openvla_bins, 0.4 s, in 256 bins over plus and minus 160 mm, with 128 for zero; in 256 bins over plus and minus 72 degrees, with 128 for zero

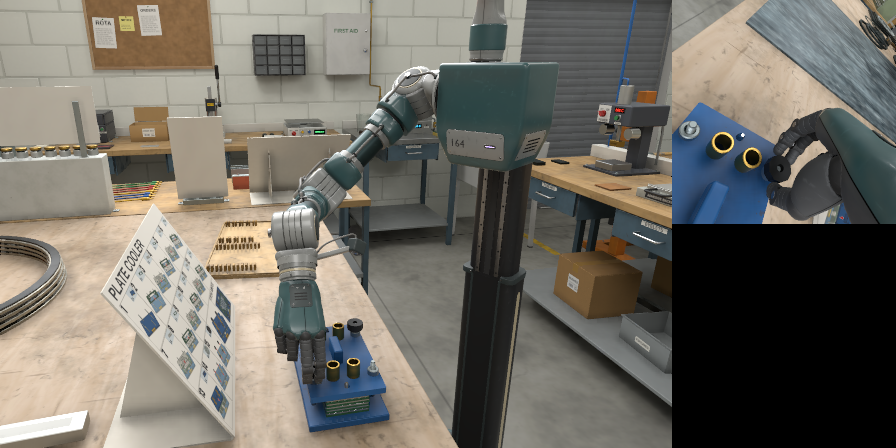R -40 228 762, 0 95 32, 13 32 -94, 28, tips 14 26 124, 24 71 125, 6 68 125, -9 41 57, -22 40 52. Base. Camera 545, 0 -95 -32

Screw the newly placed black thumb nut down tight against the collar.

128 129 127 128 67 108 26 130 131 128 127 125 128 128 125 128 128 127 135 128 127 133 128 128 128
